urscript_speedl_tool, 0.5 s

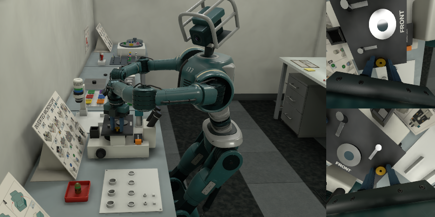R -210 686 1536, -1 100 -1, -83 0 55, 33. L -197 686 1366, 1 100 0, 95 -1 -32, 33. Base. Camera 847, 1 39 92, 100 -3 0

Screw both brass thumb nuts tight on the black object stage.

speedl(in_tool([0.000, -0.001, 0.001, -0.01, -0.01, -2.01]), a=5) # right
rq_move(178) # right
speedl(in_tool([0.000, 0.000, 0.000, 0.01, 0.01, -2.01]), a=5) # left
rq_move(178) # left
set_base([0.000, 0.000, 0.000])
